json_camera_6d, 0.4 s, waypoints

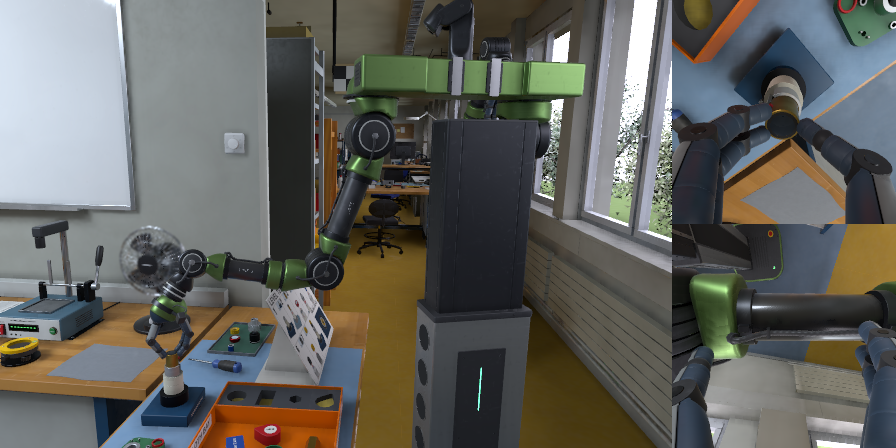R 519 -327 1413, -1 98 18, -18 -18 97, 126, tips 0 -75 146, 12 74 147, -12 74 147. L -431 332 1179, -1 98 18, -79 10 -60, 22, tips 0 20 145, 12 -19 146, -12 -19 146. Base. Camera 1558, 1 -98 -18
{"right": {"position": [0.519, -0.327, 1.413], "rotation": [-0.984, 0.026, -0.179, -0.181, -0.180, 0.967], "gripper": 0.126, "thumb": [0.000, -0.075, 0.146], "index": [0.012, 0.074, 0.147], "middle": [-0.012, 0.074, 0.147]}, "left": {"position": [-0.431, 0.332, 1.179], "rotation": [0.610, 0.151, -0.778, -0.792, 0.103, -0.602], "gripper": 0.022, "thumb": [0.000, 0.020, 0.145], "index": [0.012, -0.019, 0.146], "middle": [-0.012, -0.019, 0.146]}, "base": [0.000, 0.000, 0.000]}

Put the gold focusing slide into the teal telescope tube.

{"right": {"position": [0.519, -0.327, 1.413], "rotation": [-0.984, 0.026, -0.179, -0.181, -0.179, 0.967], "gripper": 0.126, "thumb": [0.000, -0.074, 0.146], "index": [0.012, 0.074, 0.147], "middle": [-0.012, 0.074, 0.147]}, "left": {"position": [-0.432, 0.349, 1.183], "rotation": [0.610, 0.151, -0.778, -0.792, 0.102, -0.602], "gripper": 0.008, "thumb": [0.000, 0.006, 0.140], "index": [0.012, -0.006, 0.142], "middle": [-0.012, -0.006, 0.142]}, "base": [0.000, 0.000, 0.000]}
